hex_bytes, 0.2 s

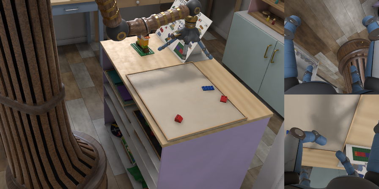R 285 882 1472, -1 100 0, 22 0 98, 41, tips 0 -30 163, 144 0 159, 0 30 162, -144 0 160. L -675 1146 1788, 0 100 0, 86 0 51, 195, tips 0 110 179, 110 0 179, 0 -110 179, -110 0 179. Base. Camera 1787, 3 62 78, 100 -5 0

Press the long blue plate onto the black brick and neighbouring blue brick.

5C66588BA7EB802644C9B800800800800800800800800800800800800800800800800800800000800800800800800800800800800800800800800800800
